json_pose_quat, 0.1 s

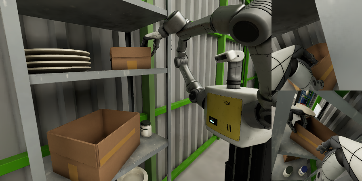R 293 -359 624, 8 7 -99, 100 2 8, 104, tips 9 -10 133, 25 112 135, 7 113 135, -11 113 131. L 459 -223 573, 6 -54 -84, -70 58 -42, 25, tips 15 -28 134, 25 -71 136, 6 -67 135, -11 -63 131. Camera 747 580 479, -23 -96 -16, -97 24 -4
{"right": {"position": [0.293, -0.359, 0.624], "rotation": [0.006, 0.700, 0.712, 0.052], "gripper": 0.104, "thumb": [0.009, -0.010, 0.133], "index": [0.025, 0.112, 0.135], "middle": [0.007, 0.113, 0.135], "ring": [-0.011, 0.113, 0.131]}, "left": {"position": [0.459, -0.223, 0.573], "rotation": [0.081, 0.370, -0.885, 0.270], "gripper": 0.025, "thumb": [0.015, -0.028, 0.134], "index": [0.025, -0.071, 0.136], "middle": [0.006, -0.067, 0.135], "ring": [-0.011, -0.063, 0.131]}}

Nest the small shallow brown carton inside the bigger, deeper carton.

{"left": {"gripper": 0.024, "thumb": [0.015, -0.027, 0.134], "index": [0.025, -0.070, 0.135], "middle": [0.006, -0.062, 0.136], "ring": [-0.011, -0.058, 0.131]}}
